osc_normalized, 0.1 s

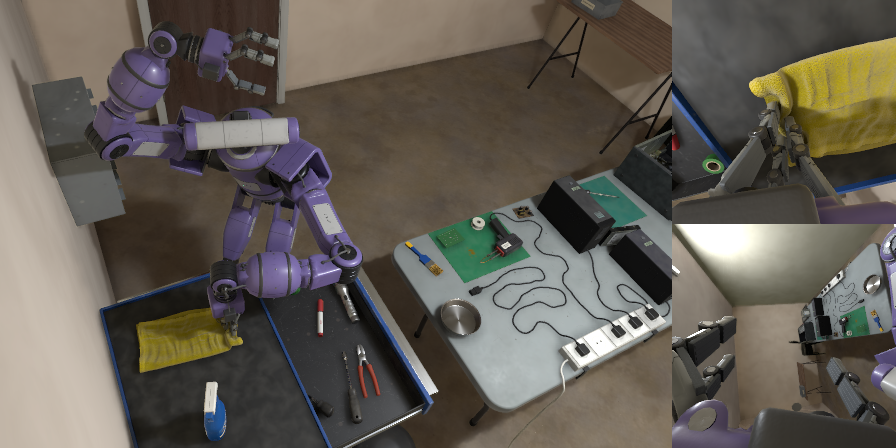R 241 142 805, -23 95 -22, -18 -26 -95, 128. L 565 146 133, 1 0 -100, 59 -81 0, 4. Camera 1260 531 1555, -64 -11 -76, -29 95 11

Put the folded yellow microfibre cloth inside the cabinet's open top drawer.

[0.000, 0.000, 0.000, 0.000, 0.000, 0.000, -1.00, 0.000, 0.000, 0.000, 0.000, 0.000, 0.000, 0.94]
